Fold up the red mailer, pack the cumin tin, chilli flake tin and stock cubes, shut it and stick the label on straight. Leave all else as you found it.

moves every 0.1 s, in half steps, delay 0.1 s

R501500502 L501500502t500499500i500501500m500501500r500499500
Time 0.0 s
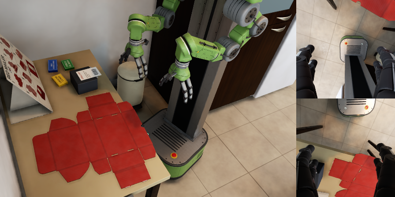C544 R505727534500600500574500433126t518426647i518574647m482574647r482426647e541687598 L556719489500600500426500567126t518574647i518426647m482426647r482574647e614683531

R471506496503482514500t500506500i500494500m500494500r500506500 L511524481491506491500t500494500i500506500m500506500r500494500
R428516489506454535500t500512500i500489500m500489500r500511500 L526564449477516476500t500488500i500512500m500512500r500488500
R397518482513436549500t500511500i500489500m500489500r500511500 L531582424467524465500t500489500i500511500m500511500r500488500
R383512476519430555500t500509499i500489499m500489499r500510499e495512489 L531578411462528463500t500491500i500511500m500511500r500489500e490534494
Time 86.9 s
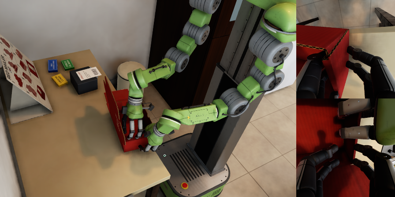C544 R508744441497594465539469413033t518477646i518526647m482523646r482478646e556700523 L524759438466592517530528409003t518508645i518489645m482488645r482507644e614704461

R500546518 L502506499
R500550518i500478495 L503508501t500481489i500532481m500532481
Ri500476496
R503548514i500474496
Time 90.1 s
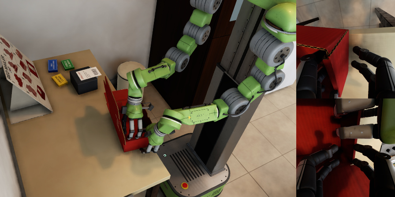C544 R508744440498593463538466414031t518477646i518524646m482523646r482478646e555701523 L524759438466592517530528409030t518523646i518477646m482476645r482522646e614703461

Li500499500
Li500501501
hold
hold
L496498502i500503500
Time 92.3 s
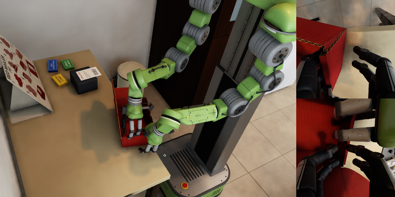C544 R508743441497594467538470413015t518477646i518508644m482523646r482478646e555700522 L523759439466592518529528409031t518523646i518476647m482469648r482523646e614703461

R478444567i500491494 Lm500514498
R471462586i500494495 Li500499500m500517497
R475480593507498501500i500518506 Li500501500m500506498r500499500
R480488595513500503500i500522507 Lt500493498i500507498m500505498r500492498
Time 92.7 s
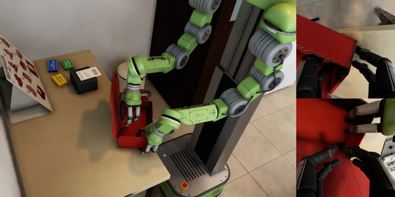C544 R504733453496594467539471412006t518477646i518499639m482523646r482477646e556698528 L523758438466592517529528409030t518524646i518478646m482476647r482523646e614703461

R487496596519502506500i500519505 Lt500489497i500513496m500507497r500487496
R494502595524504508500i500510502 Lm500508498r500488496
R496506596526504507500i500505501 Lt500495499i500506499m500506499r500494499
R495512594523504506500 Lt500498500i500502500m500502500r500501501
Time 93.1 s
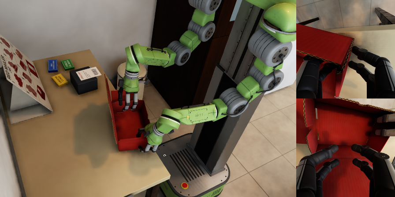C544 R500732473492597479539483409028t518477646i518521646m482523646r482477646e559699535 L523758438466592517530528409017t518518645i518485644m482481645r482512643e614703461

R490530588518502505500 Lt500500501i500500501m500499501r500503502
R486544576513502503500 Li500499501m500498501r500504502
R489534546e507522514 Lt501500500e499498498
R496512515 Li500499500m500498500r500503501
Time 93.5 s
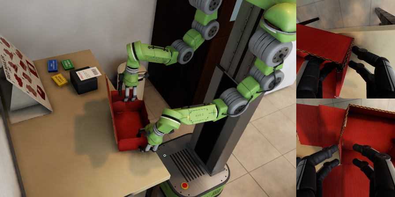C544 R498738492488599491537496407030t518477646i518523646m482523646r482477646e564701542 L523758438466592517530528409020t518520646i518484646m482479646r482514645e614703461

Lt500500499r500503500
Lt499500500i500499500
Lr500502500
hold
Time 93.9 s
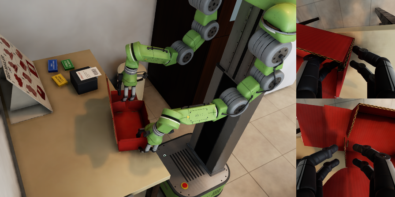C544 R497740494488599492537497407030t518477646i518523646m482523646r482477646e564703542 L523758438466592517530528409023t519521646i518482646m482477646r482518646e614703461

R504500503
hold
Li501500500
R502498499
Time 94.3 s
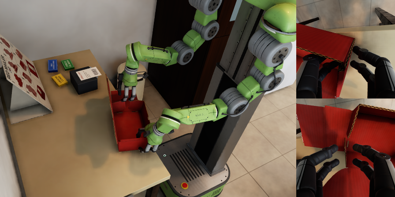C544 R498740494488599492537497407030t518477646i518523646m482523646r482477646e564703542 L523758438466592517530528409025t518522647i518481646m482477646r482519646e614703461

hold
hold
R515510504500514500500e515494508 Le500486500
R525524505500528500500
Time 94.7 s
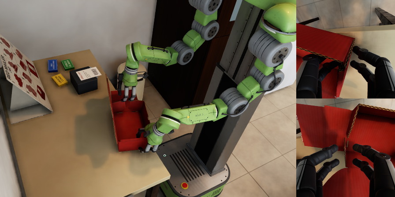C544 R498740493488599492536497407030t518477646i518523646m482523646r482477646e564703542 L523758438466592517530528409025t518522647i518480646m482477646r482519646e614703461

R524540504500524500500
R514554502500514500500
R505558502
R503556501498502501500
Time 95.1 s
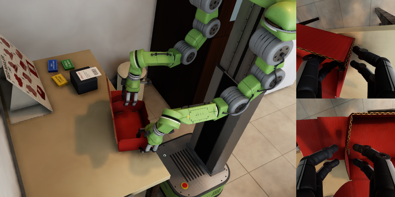C544 R502749494487599495522497402030t518477646i518523646m482523646r482477646e568704545 L523758438466592517530528409025t518522647i518480646m482477646r482519646e614701461

R501536502
hold
hold
hold
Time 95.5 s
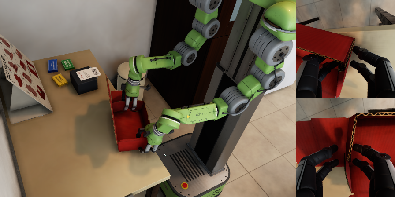C544 R502756494487599494521497402030t518477646i518523646m482523646r482477646e569706546 L523758438466592517530528409025t518522647i518480646m482477646r482519646e614701461

Rt500509501i500493501m500492501r500507501
Rt500517497i500487496m500487496r500513496
Rt500518496i500486496m500486496r500514496
Rt500517495i500487495m500486495r500514495
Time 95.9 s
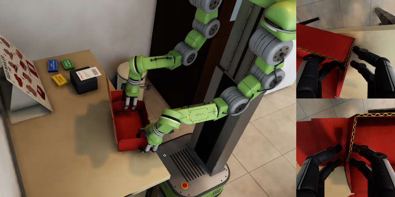C544 R502756494487599494521497402009t518489645i518514645m482514645r482486645e570706546 L523758438466592517530528409025t518522647i518480646m482477646r482519646e614701461

Rt500510496i500489496m500489496r500511496
Rt500514494i500488495m500489496r500511496
Rt501517492m500488495r500512495
Rt501517492
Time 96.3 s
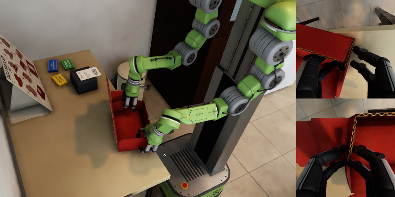C544 R502756494487599494521497402000t518497644i518511644m482507643r482493643e570706546 L523758438466592517530528409025t518522647i518480646m482477646r482519646e614701461

Ri500486494r500511494 Lt501500500
Rt500513492
Ri500484493
Lt500499500
hold
R500498496501496502500 L505498502498498496500
R496498493501490502500 L513498503497496490500
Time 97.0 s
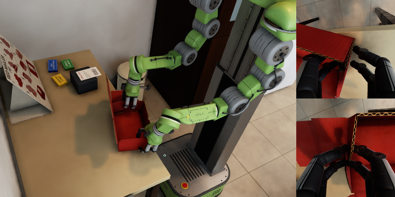C544 R502756494487599494521497402000t518500644i518513644m482507643r482493643e569706546 L523758438466592517530528409026t519522647i518480646m482477646r482519646e614701461

R493498490500484500500 L519498506496494484500
R492498488500482500500 L520496508495492480500
R493498486500480500500 L520496508494490479500
R493498486500480500500 L519496506496490478500r500501501
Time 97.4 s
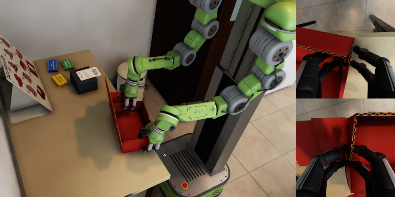C544 R500755492487599493531497405000t518500644i518513644m482507643r482493643e568706544 L526758439475596513536522409027t519522647i518480646m482477646r482519646e613700461

R493498486500482500500 L517496507496492479500
R493496486500482500500 L517496507497492481500
R496496488500486500500 L514496506498492483500
R497498490498490501500 L509498504500494487500
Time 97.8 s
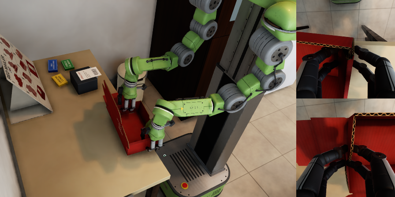C544 R498755489489599492544497410000t518500644i518513644m482507643r482493643e565706542 L530758440489599509545513412027t519522647i518479647m482477646r482521647e610697461

R500506496498494501500 L506498504
R502510499
R503512501
R503518501
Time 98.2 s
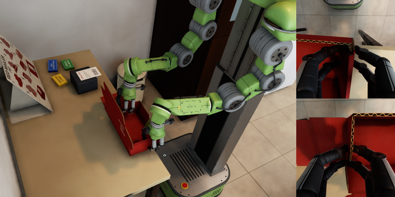C544 R498756487489599490549497413000t518500644i518513644m482507643r482493643e564706541 L532757441495599509548510413027t519522647i518479647m482477646r482521647e608696461

R503522501
R503526501502500499500
R504524503
hold
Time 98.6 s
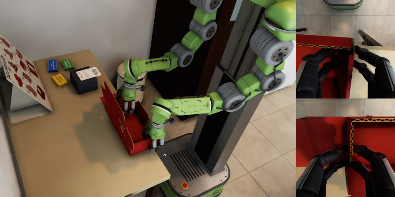C544 R497757487488599490549497413000t518500643i518514644m482507642r482493642e564706541 L532757441495599509548510413027t519522647i518479647m482477646r482521647e608696460

hold
R507516505
hold
Lr500498499
L503498501
hold
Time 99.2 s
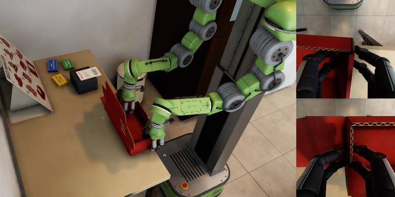C544 R497757486488599490549497413000t518501643i518514644m482507642r482493642e564706541 L532757441495599509548510413027t519522647i518479647m482477646r482521647e608696460

L503498501
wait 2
R510520506504500496500 L501498502
R513522509506500490500
R516524510508500489500
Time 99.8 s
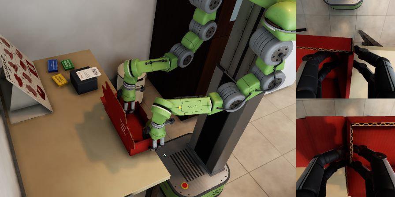C544 R497758486489599490549497413000t518501643i518514644m482507642r482493642e564706541 L532757441495599509548510413027t519522647i518479647m482477646r482521647e608696461

R514524511506500490500
hold
hold
R511518508 L501488497503502510500
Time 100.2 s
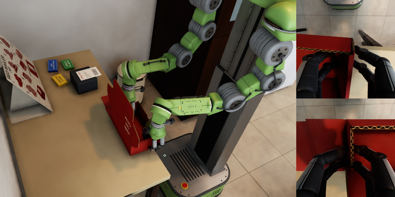C544 R499759487494600493548497412000t518501642i518515644m482507642r482493642e562705540 L532757441495599509548510413027t519522647i518479647m482477646r482521647e608696461

L499480494506506521500
L499476494508506525500
L500478496507506523500
L501486497504504516500t500502500i500498500r500503500
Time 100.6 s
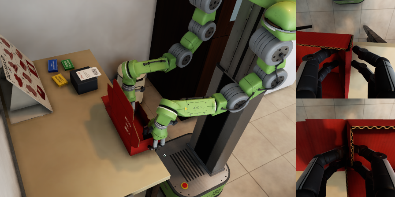C544 R499759487494600493548496412000t518502642i518515644m482507642r482493642e562706540 L532754440483598513544519412026t519521647i518479647m482477646r482520647e613697461

hold
L500500500i500498500
Lr500501500
hold
